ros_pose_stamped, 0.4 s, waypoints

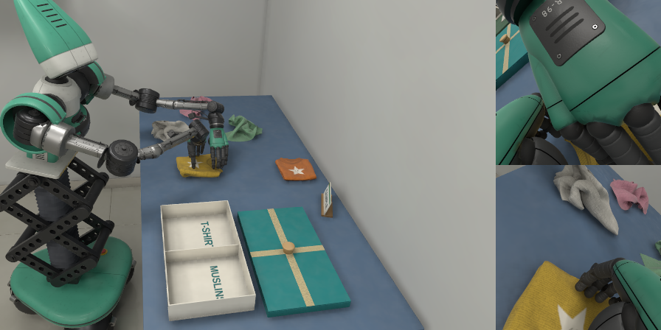R 523 117 36, 0 0 -100, -22 97 0, 73, tips 15 3 124, 21 90 125, 4 91 125, -12 91 121, -27 89 109. L 610 132 31, -1 0 -100, -23 97 0, 72, tips 15 -3 124, 21 -90 125, 4 -91 125, -12 -91 121, -27 -92 108. Base. Camera 738 -1452 990, 1 85 -52, 100 3 7
right_pose: {position: {x: 0.5230, y: 0.1169, z: 0.0360}, orientation: {x: -0.112, y: 0.994, z: 0.000, w: 0.002}}
right_gripper: {position: 0.0726}
right_thumb: {thumb_x: 0.0150, thumb_y: 0.0028, thumb_z: 0.1244}
right_index: {index_x: 0.0209, index_y: 0.0904, index_z: 0.1251}
right_middle: {middle_x: 0.0040, middle_y: 0.0906, middle_z: 0.1252}
right_ring: {ring_x: -0.0123, ring_y: 0.0912, ring_z: 0.1215}
right_little: {little_x: -0.0267, little_y: 0.0891, little_z: 0.1091}
left_pose: {position: {x: 0.6103, y: 0.1320, z: 0.0314}, orientation: {x: 0.114, y: -0.993, z: -0.001, w: 0.005}}
left_gripper: {position: 0.0724}
left_thumb: {thumb_x: 0.0150, thumb_y: -0.0030, thumb_z: 0.1241}
left_index: {index_x: 0.0214, index_y: -0.0901, index_z: 0.1250}
left_middle: {middle_x: 0.0039, middle_y: -0.0906, middle_z: 0.1254}
left_ring: {ring_x: -0.0122, ring_y: -0.0911, ring_z: 0.1213}
left_little: {little_x: -0.0272, little_y: -0.0920, little_z: 0.1082}
base: {forward: 0.0000, left: 0.0000, turn_left: 0.000}

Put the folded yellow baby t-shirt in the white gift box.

right_pose: {position: {x: 0.5229, y: 0.1167, z: 0.0286}, orientation: {x: -0.112, y: 0.994, z: 0.000, w: 0.002}}
right_gripper: {position: 0.0723}
right_thumb: {thumb_x: 0.0150, thumb_y: 0.0033, thumb_z: 0.1244}
right_index: {index_x: 0.0209, index_y: 0.0900, index_z: 0.1251}
right_middle: {middle_x: 0.0041, middle_y: 0.0904, middle_z: 0.1251}
right_ring: {ring_x: -0.0123, ring_y: 0.0908, ring_z: 0.1214}
right_little: {little_x: -0.0280, little_y: 0.0923, little_z: 0.1080}
left_pose: {position: {x: 0.6096, y: 0.1316, z: 0.0238}, orientation: {x: 0.114, y: -0.993, z: -0.001, w: 0.005}}
left_thumb: {thumb_x: 0.0151, thumb_y: -0.0033, thumb_z: 0.1241}
left_index: {index_x: 0.0214, index_y: -0.0903, index_z: 0.1250}
left_middle: {middle_x: 0.0039, middle_y: -0.0904, middle_z: 0.1255}
left_ring: {ring_x: -0.0122, ring_y: -0.0907, ring_z: 0.1212}
left_little: {little_x: -0.0273, little_y: -0.0930, little_z: 0.1081}
base: {forward: 0.0000, left: 0.0001, turn_left: 0.000}
